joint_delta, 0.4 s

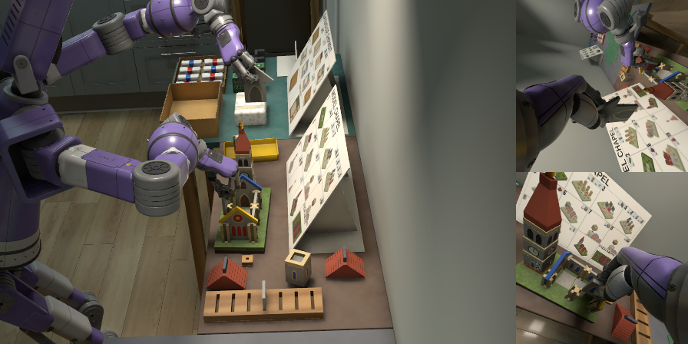R joints 116 65 -102 132 -132 91 -77, 448 -262 147, 0 -1 -100, 83 -56 1, 1, tips 15 35 125, 24 51 125, 7 51 126, -9 34 67. L joints 126 3 -78 48 122 -65 -93, 612 -144 381, 54 -34 -77, 54 84 1, 1, tips 16 -38 124, 23 -54 125, 9 -54 125, -9 -34 65. Torso joints 454. Base. Camera -103 -1550 1166, 37 74 -57, 87 -49 -7

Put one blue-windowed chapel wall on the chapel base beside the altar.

R488502496496487489509499t504533485i495485493m498484490r500500500 L500500500500500500500499t503473487i498513494m496513493r500500500 B500500500
